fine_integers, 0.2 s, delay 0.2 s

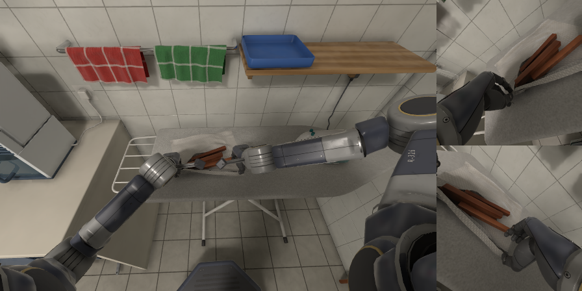R 479 -106 920, 2 1 -100, 99 12 2, 39, tips 12 20 122, 25 75 130, 2 73 125, -12 72 122, -28 74 109. L 459 122 922, 0 0 -100, -99 -11 0, 0, tips 17 -55 121, 21 -68 125, 5 -40 122, -13 -53 122, -28 -55 109. Base. Camera 110 -6 1493, 64 -4 -77, -7 -100 0
47898,-10604,91962,20826,23428,233,3923,1214,1959,12165,2499,7450,12955,198,7315,12517,-1217,7227,12157,-2801,7386,10918,45875,12228,92199,-23386,20959,-11,0,1686,-5509,12063,2102,-6756,12499,457,-4037,12160,-1250,-5266,12161,-2775,-5451,10910,0,0,0

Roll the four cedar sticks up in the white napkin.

47807,-9838,92358,20486,23565,382,3869,1337,2032,12288,2238,7387,12651,298,7315,12517,-1205,7326,12161,-2728,7564,10875,46715,12261,92860,-22793,21622,34,0,1825,-7110,11105,2020,-5549,12191,472,-3958,12112,-1251,-5259,12163,-2766,-5447,10911,-7,15,2
